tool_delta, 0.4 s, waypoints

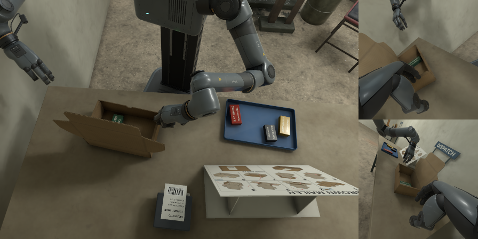R -457 743 520, 14 98 -12, 71 -19 -68, 39, tips 17 19 123, 26 75 125, 6 75 124, -13 40 67. L 13 808 375, 3 100 1, 99 -3 -11, 60, tips 17 -9 123, 27 -85 125, 6 -85 125, -13 -41 66. Base. Camera 921, 4 90 43, 100 -5 0

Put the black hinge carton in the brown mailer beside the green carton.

R500500500500500500499t500500500i500500500m500500500r500500499 L508653508500501491499t500500500i500500500r500500500 B500500500
